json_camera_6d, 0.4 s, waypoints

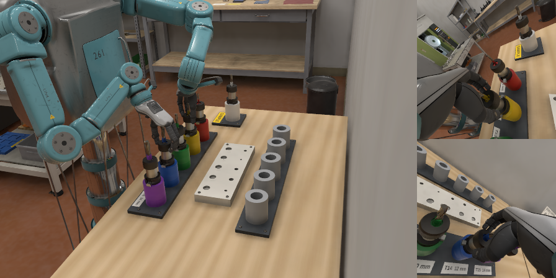R -129 15 1162, 6 88 47, 75 27 -61, 51, tips 15 13 125, 24 79 125, 7 79 125. L -67 -78 1329, 6 88 47, 41 41 -81, 51, tips 15 -13 124, 24 -79 125, 6 -79 125. Base. Camera 702, -6 -88 -47
{"right": {"position": [-0.129, 0.015, 1.162], "rotation": [0.661, -0.394, 0.638, 0.747, 0.273, -0.606], "gripper": 0.051, "thumb": [0.015, 0.013, 0.125], "index": [0.024, 0.079, 0.125], "middle": [0.007, 0.079, 0.125]}, "left": {"position": [-0.067, -0.078, 1.329], "rotation": [0.909, -0.248, 0.336, 0.412, 0.410, -0.814], "gripper": 0.051, "thumb": [0.015, -0.013, 0.124], "index": [0.024, -0.079, 0.125], "middle": [0.006, -0.079, 0.125]}, "base": [0.000, 0.000, 0.000]}

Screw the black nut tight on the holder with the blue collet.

{"right": {"position": [-0.130, -0.001, 1.152], "rotation": [0.654, -0.396, 0.645, 0.754, 0.267, -0.601], "gripper": 0.050, "thumb": [0.016, 0.014, 0.125], "index": [0.024, 0.079, 0.125], "middle": [0.007, 0.079, 0.125]}, "left": {"position": [-0.067, -0.095, 1.321], "rotation": [0.899, -0.257, 0.354, 0.432, 0.404, -0.806], "gripper": 0.050, "thumb": [0.015, -0.014, 0.124], "index": [0.024, -0.079, 0.125], "middle": [0.006, -0.080, 0.125]}, "base": [0.000, 0.000, 0.000]}
